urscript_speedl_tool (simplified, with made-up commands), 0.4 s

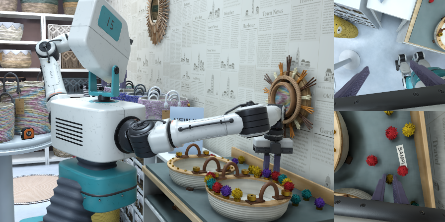R 380 436 1254, 0 100 0, 100 0 -3, 19. L -238 118 1625, 0 100 0, 70 0 -71, 128. Base. Camera 1274, 0 14 99, 100 -2 0

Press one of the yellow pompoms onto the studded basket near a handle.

right: speedl(in_tool([-0.002, -0.019, -0.082, -0.01, 0.00, -0.06]), a=5)
right: rq_move(255)
left: speedl(in_tool([0.000, 0.000, 0.000, 0.00, 0.00, 0.00]), a=5)
left: rq_move(0)
set_base([0.000, 0.000, 0.000])
